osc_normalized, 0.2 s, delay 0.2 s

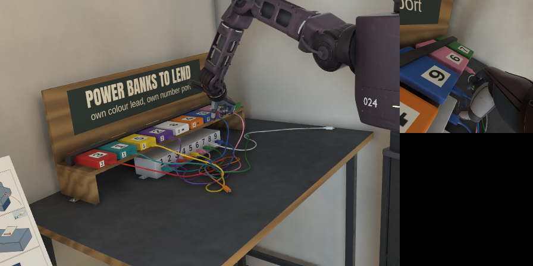R 89 -672 941, 7 -27 -96, -94 -35 3, 13, tips 15 22 91, 14 58 92, 5 37 59, -8 34 51, -18 33 46. Base. Camera 852 535 1322, -47 -83 -29, -85 51 -9

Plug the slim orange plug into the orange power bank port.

[-0.012, 0.043, 0.038, 0.107, 0.013, -0.003, 0.73, 0.000, 0.000, 0.000, 0.000, 0.000, 0.000, 0.000, 0.000, 0.000, 0.000, 0.000, 0.000, 0.002, -0.001, 0.006, 0.000, 0.000, 0.000]
